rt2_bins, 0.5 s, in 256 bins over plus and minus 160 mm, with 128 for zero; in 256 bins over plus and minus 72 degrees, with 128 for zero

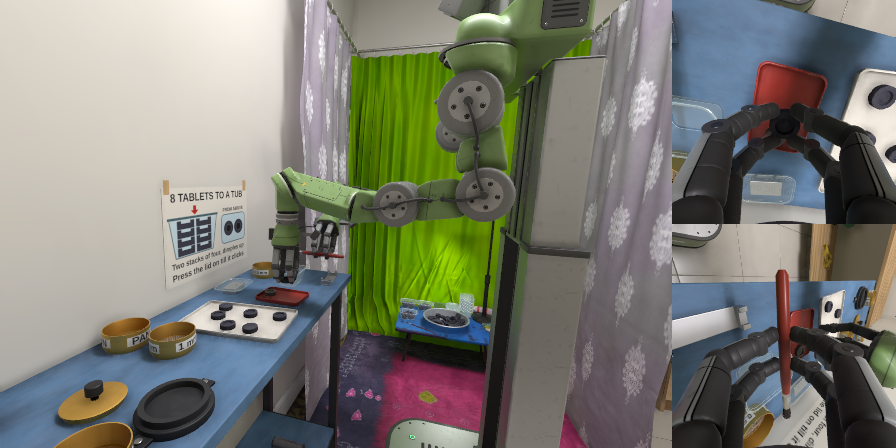R 460 -28 101, 0 71 -71, -1 71 71, 6, tips 18 -11 146, 18 12 146, -18 12 146, -18 -10 146. L 510 122 62, 1 0 -100, -17 98 0, 9, tips 19 13 145, 18 -12 145, -18 -10 146, -18 11 146. Base. Camera 155 894 338, 27 -95 -15, -96 -27 3

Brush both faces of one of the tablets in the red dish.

0 128 128 128 128 128 128 255 128 128 128 128 128 128 128 128 128 128 128 128 128 129 100 128 128 129 255 128 128 128 128 128 128 128 128 128 128 128 128 128 128 128
